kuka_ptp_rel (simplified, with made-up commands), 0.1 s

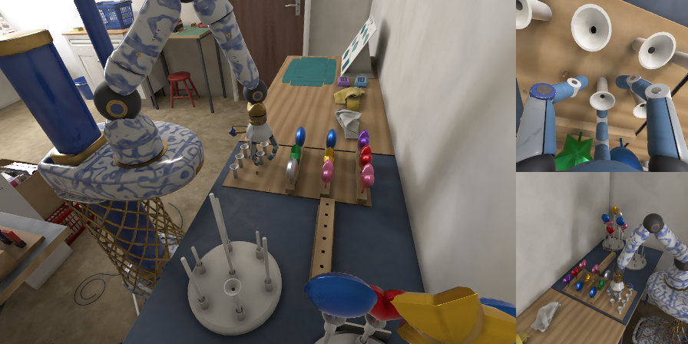R joints -33 37 -3 123 6 20 -50, 387 197 33, 1 1 -100, 25 97 1, 46, tips 0 -31 146, 27 15 147, -27 16 147. Torso joints 574. Base. Camera 601 -533 600, -23 73 -64, 97 24 -7

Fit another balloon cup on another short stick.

GRIP(32.3)
SET_thumb({thumb_x 0.0, thumb_y 15.1, thumb_z 1.0})
SET_index({index_x -8.8, index_y -5.1, index_z 2.3})
SET_middle({middle_x 8.6, middle_y -4.7, middle_z 2.2})
